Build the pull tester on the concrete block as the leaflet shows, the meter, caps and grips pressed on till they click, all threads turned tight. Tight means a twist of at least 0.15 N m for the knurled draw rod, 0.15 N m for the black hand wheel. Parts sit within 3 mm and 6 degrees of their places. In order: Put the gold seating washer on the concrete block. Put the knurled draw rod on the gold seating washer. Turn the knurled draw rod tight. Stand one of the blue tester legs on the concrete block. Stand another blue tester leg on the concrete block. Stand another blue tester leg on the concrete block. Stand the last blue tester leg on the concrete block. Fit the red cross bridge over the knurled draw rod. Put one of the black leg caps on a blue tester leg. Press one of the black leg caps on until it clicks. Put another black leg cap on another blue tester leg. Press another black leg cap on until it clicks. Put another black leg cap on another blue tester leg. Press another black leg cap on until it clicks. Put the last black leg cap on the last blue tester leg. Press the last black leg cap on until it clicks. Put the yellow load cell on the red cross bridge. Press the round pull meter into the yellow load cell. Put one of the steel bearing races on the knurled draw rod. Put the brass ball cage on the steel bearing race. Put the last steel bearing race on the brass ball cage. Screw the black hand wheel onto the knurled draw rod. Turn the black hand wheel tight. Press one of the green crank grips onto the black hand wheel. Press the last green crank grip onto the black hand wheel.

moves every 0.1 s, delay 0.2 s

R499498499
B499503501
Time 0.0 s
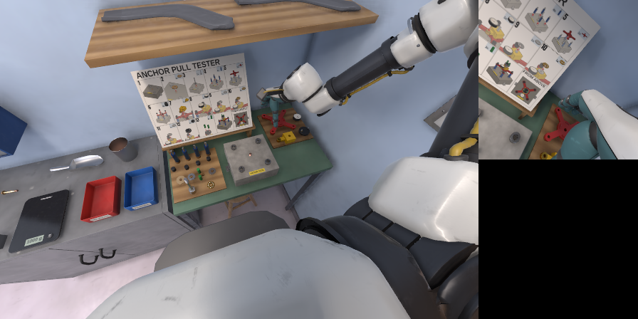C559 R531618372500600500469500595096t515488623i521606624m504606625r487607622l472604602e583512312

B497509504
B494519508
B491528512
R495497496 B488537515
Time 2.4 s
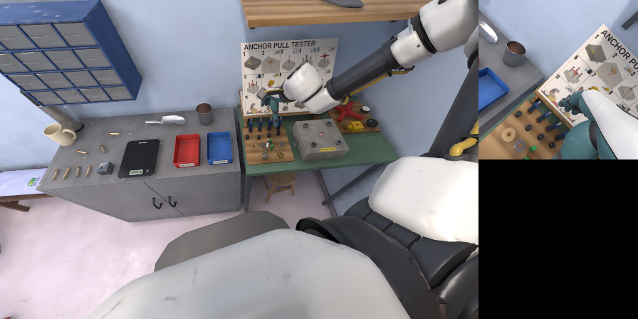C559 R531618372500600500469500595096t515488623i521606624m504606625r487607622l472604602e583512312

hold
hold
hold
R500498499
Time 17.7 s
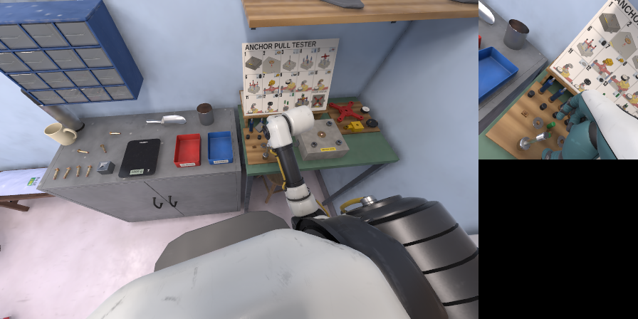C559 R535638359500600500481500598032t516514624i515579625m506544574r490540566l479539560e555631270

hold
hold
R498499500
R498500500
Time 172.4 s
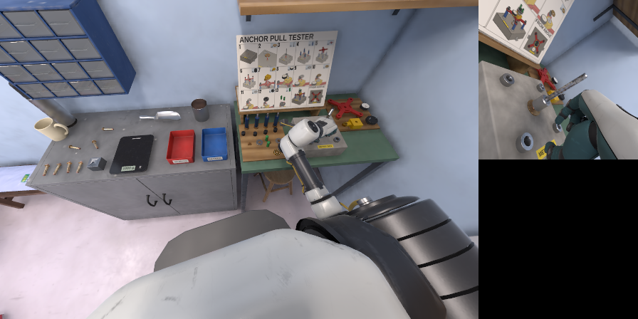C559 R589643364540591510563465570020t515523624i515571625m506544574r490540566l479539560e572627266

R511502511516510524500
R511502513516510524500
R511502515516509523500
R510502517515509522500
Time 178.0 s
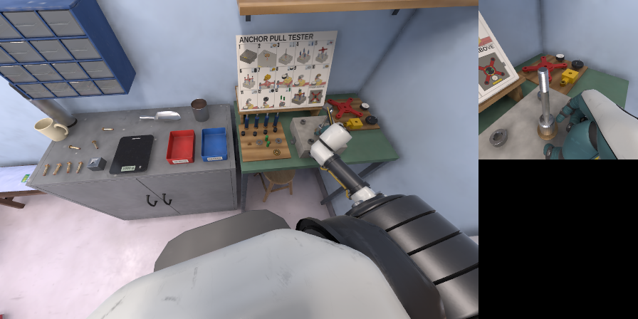C559 R598649377481583553593499535022t515521624i515573625m506544574r490540566l479539560e600610263

R493499522
R489501523t508506501
R485503509t513510501i500501500
R483503490t514517500
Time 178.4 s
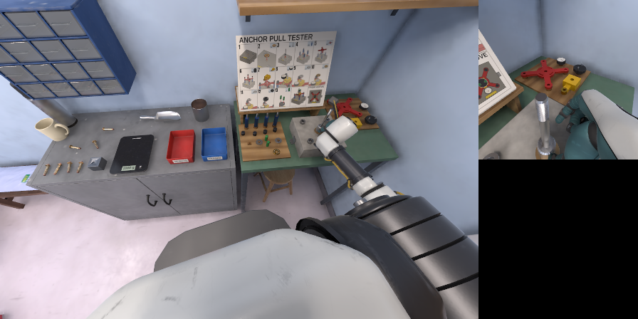C559 R602648384480583552593500536033t504510623i515572625m506544574r490540566l479539560e600609270

R488501482t508515499
R493497488
Rt497499500
Rt495497500
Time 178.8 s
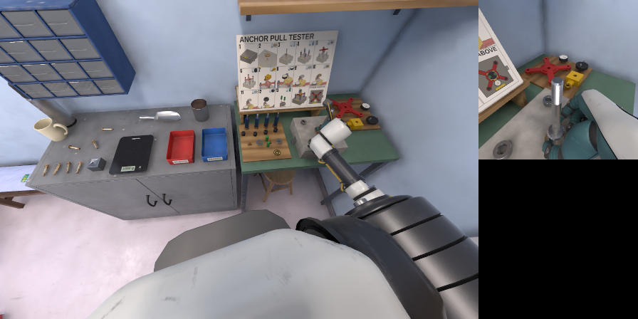C559 R597649380480583553593500535019t520524624i515573625m506544574r490540566l479539560e597612266

Rt495495500
hold
hold
R500499501
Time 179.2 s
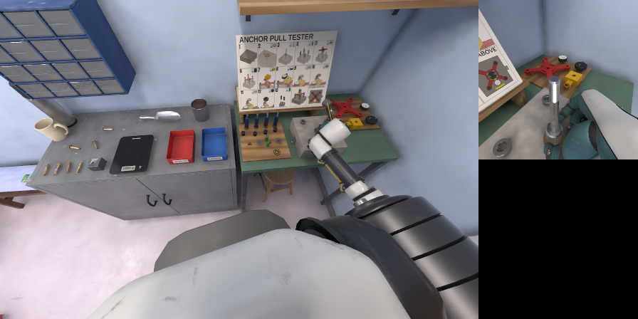C559 R597649381481583553594499535022t516522624i515573625m506544574r490540566l479539560e597612267

hold
R499499500
hold
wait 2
R485499503
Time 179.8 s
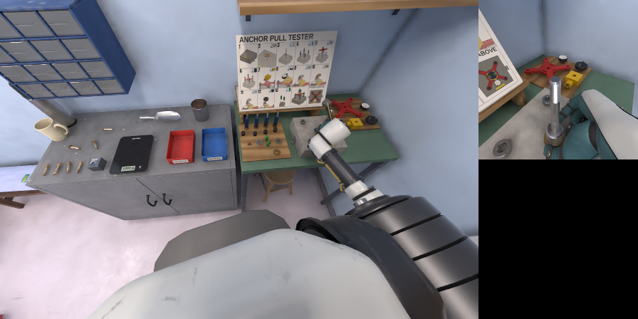C559 R597649381481583553594499535023t515520624i515573625m506544574r490540566l479539560e597612267

R475499505
R479498499
R496498489
R506499479i500492500
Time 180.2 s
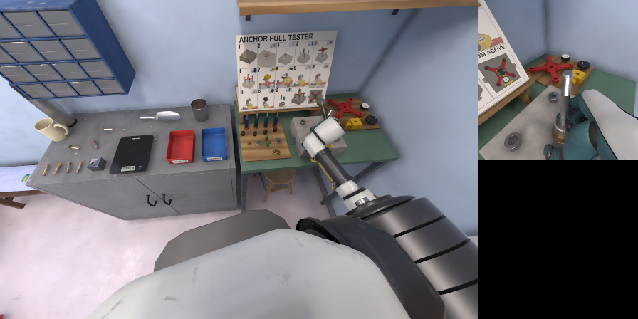C559 R591649382481583553594499535026t515520624i515578625m506544574r490540566l479539560e591616268

R511499476i500489499
R524499489i500486499
R536498508i500486499
R528498521i500496500
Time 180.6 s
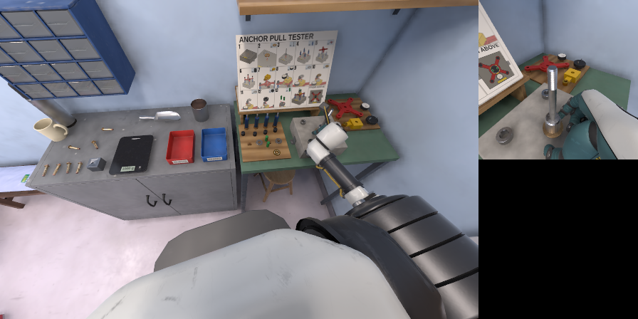C559 R594649376481583553593499536025t515520624i515577626m506544574r490540566l479539560e597613263

R507499522i500502500
R493499523i500504500
R488501524t509508501
R473502512t512513501
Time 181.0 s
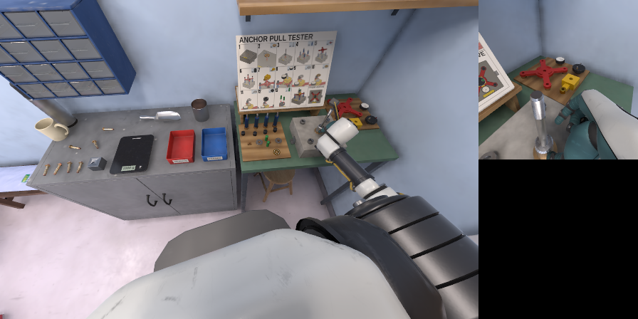C559 R602649383480583552593500536030t506513623i515570625m506544574r490540566l479539560e601608268

R461502493t511518500
R470500479t503508499
R485498477t499500500m500498500
R500498477t497496500m500498499
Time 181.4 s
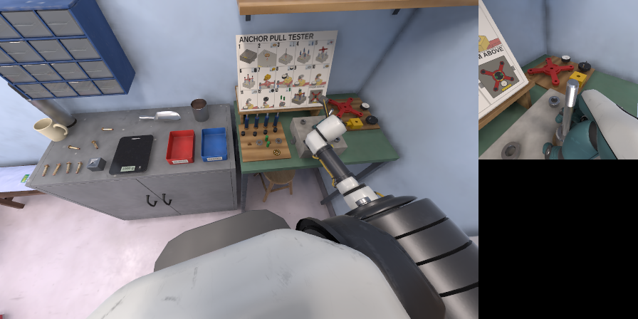C559 R593650383481583552594500535022t518523624i515573625m506547575r490540566l479539560e591615269

R508499477t497496500m500499500
R524499491t498498500i499488499
R537498509i500487499
R530498520i500495500
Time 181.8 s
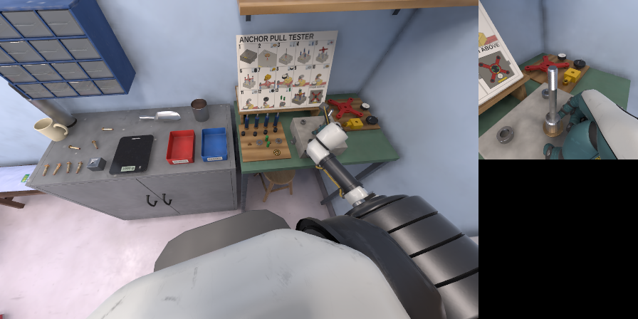C559 R594649376481583553593499535026t516521624i515579625m506543574r490540566l479539560e597613263

R508499521i500500501
R493499523i500502500
R487501524t508509501i500502500
R472502512t512514501
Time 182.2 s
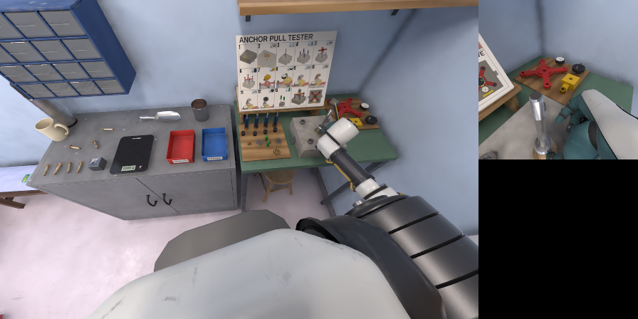C559 R603649382480583552593500536030t507512624i515572626m506543574r490540566l479539560e601608268

R461502494t511518500
R470499479t504508499
R485497477t499500500m500498500
R500498477t497496500m500499499
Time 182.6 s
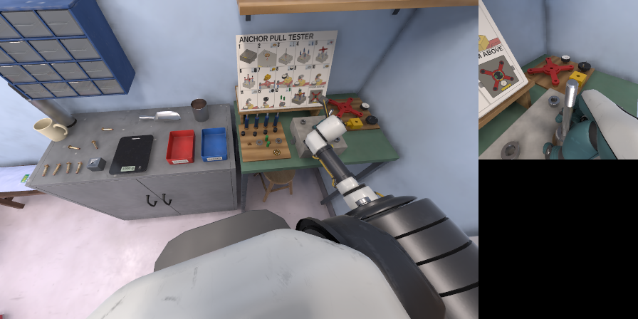C559 R593650383481583552594500535021t518523624i515573625m506546575r490540566l479539560e591615269

R508499477i499491499
R524498491i499487499
R537498510i500487499
R528498521i501496500
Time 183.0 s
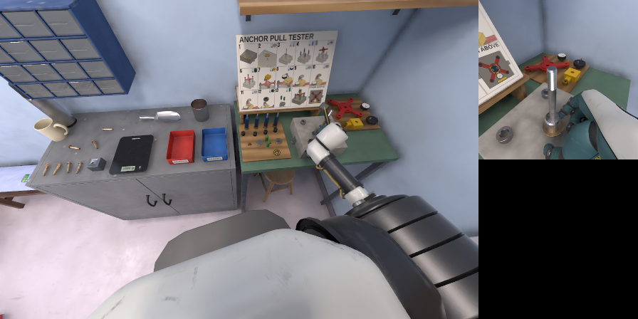C559 R594650375481583553593499535025t516521624i514578626m506544574r490540566l479539560e597613263

R507499522i500501500
R493499523t503505500
R487501524t508509500i500502500
R473502512t512514501
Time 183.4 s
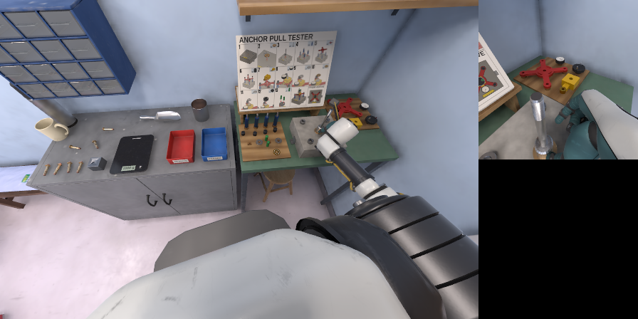C559 R602649383480583552593500536031t507512624i515572625m506544574r490540566l479539560e601608268

R460501494t514519500
R469499480t505509500
R485497477t499500500m500498500
R501497477t497496500m500498500
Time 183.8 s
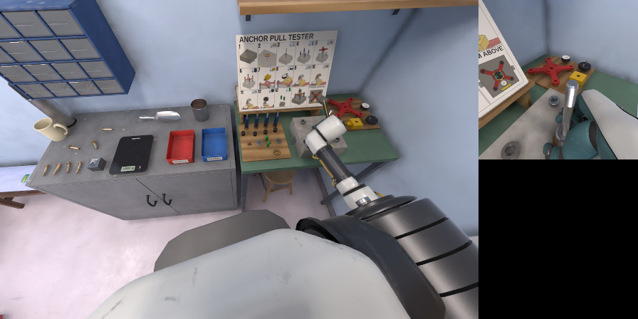C559 R593650383480583552594500535021t518524624i515573625m506546575r490540566l479539560e591615269

R509499477t497496500
R525499489i499489499
R537498507i499486499
R529497519i500494499
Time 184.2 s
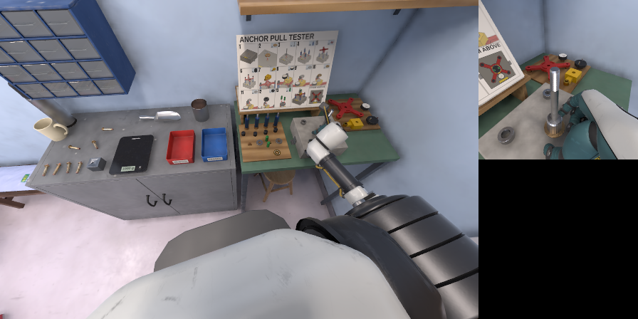C559 R594650376480583553593499536026t515521624i515580626m506543575r490540566l479539560e597613263

R508498521i499500500
R493499523t503505500i500502500
R487501524t508508501
R471502513t514510501i500501500
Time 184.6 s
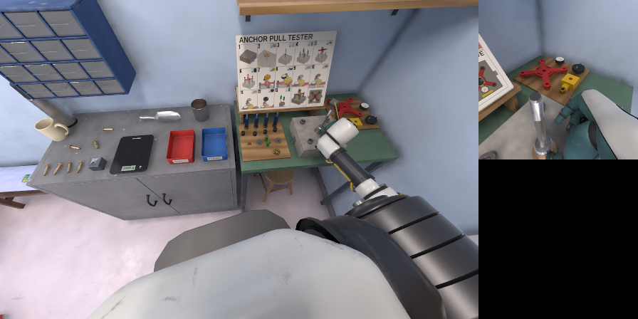C559 R603649382480583552593500536029t506513623i515571625m506543575r490540566l479539560e601608268

R457502498t518514501
R468500485t515513500
R486497479t502501500m500499500
R502498477t499497501
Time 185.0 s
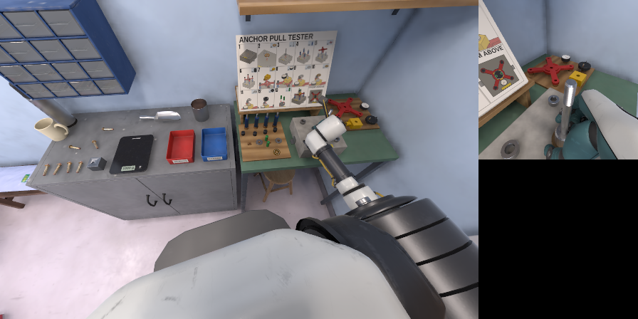C559 R593650383480583552593500536021t516523624i515573625m506545575r490540566l479539560e591615270

R506499476t496496500
R512499490i497491499
R513498508i499486499
R509497516i500489499
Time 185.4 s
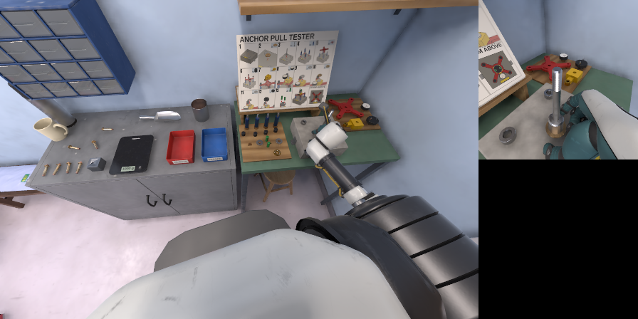C559 R593650376481583553593499536027t516521624i515582626m506544574r490540566l479539560e596613262

R503499510i500496499
Ri500502500
hold
Ri500503501
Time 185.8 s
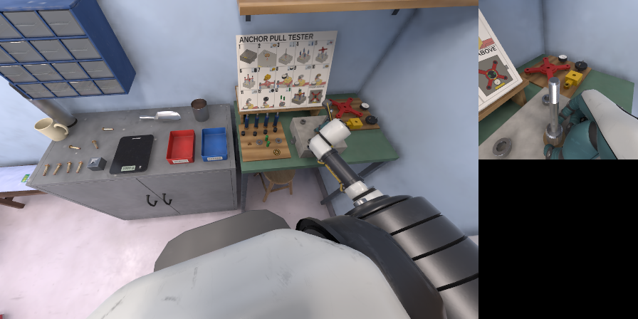C559 R597649381480583553593500536021t515520624i515569625m506544574r490540566l479539560e597612266

hold
hold
R499499498
hold
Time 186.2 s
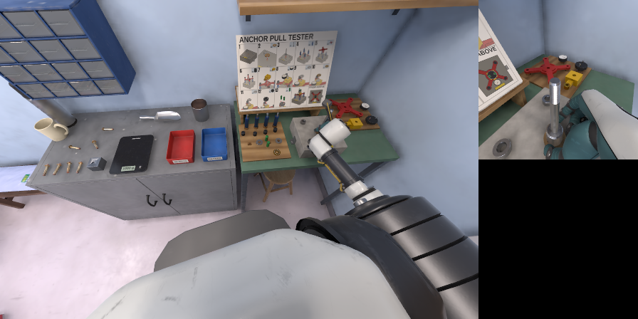C559 R597649381481583553594499535023t515520624i515573626m506544574r490540566l479539560e596612267

R500498499
hold
hold
hold
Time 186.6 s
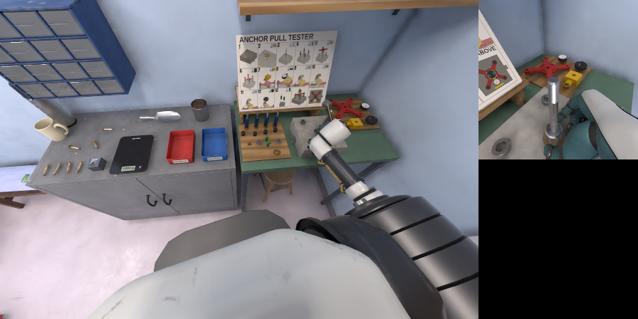C559 R597649380481583553594499535023t515520624i515573626m506544574r490540566l479539560e597612266

Rt500504501i500494500
hold
Rt500505500i500494500
Rt500506500i500494500
Rt500506500i500494500
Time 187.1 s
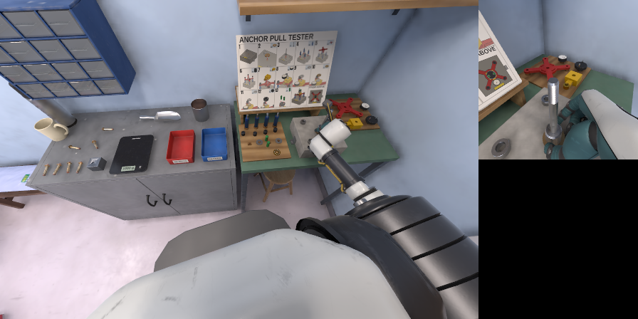C559 R597649380481583553594499535017t515524625i515568626m506544574r490540566l479539560e597612266

Rt500500499
Rt501516495i502483494m500500498r500500499l500500499
Rt503532487i506468485m500500497r500500497l500500497
Rt505543479i509459476m500500497l501500497
Ri508461477m500500497r500500497
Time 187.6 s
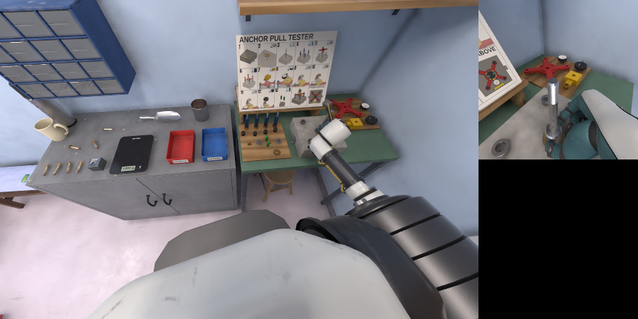C559 R597649380481583553594499535013t515526624i515564626m506544574r490540566l479539559e597612266

R498498499500504500500t505543479i508460477m500500497r500500497l501501498
R497498499500510500500m500500497l501501498
R497498500500515500500m500500497r500500497l500500498
R497498500500518500500t506541480m500500497r500500497l500500498
